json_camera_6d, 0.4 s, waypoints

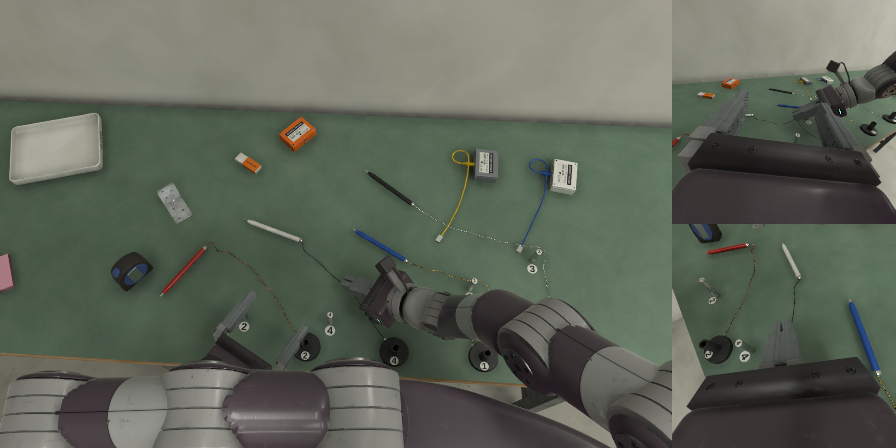R 28 116 1063, -68 -15 72, 55 -76 35, 2. L -100 151 912, 54 -74 41, 84 51 -18, 94. Camera 1922, -2 -43 -90
{"right": {"position": [0.028, 0.116, 1.063], "rotation": [-0.497, -0.631, -0.596, 0.546, -0.761, 0.351], "gripper": 0.002}, "left": {"position": [-0.100, 0.151, 0.912], "rotation": [0.075, -0.448, -0.891, 0.841, 0.508, -0.185], "gripper": 0.094}}

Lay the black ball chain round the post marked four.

{"right": {"position": [0.015, 0.138, 1.020], "rotation": [-0.544, -0.546, -0.637, 0.381, -0.837, 0.392], "gripper": 0.006}, "left": {"position": [-0.100, 0.151, 0.912], "rotation": [0.076, -0.448, -0.891, 0.842, 0.508, -0.184], "gripper": 0.094}}
